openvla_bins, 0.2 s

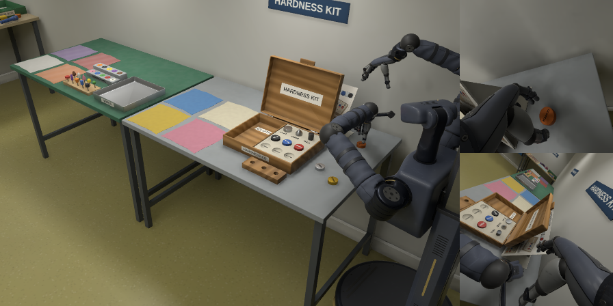R 634 -309 1855, 1 84 55, -69 -39 61, 96, tips 15 -12 123, 21 106 124, 4 106 125, -13 107 122, -28 104 102. L 639 -79 2058, 1 84 54, -11 54 -84, 62, tips 15 -8 124, 23 -86 126, 7 -86 126, -10 -40 66, -21 -39 59. Base. Camera 1123, -1 -84 -55

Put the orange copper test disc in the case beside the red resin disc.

128 128 128 128 128 128 255 128 128 128 128 128 128 128 128 128 128 128 128 128 128 128 131 135 135 128 128 128 167 128 128 128 128 128 128 128 128 128 128 128 128 128 128 128 128 128 128
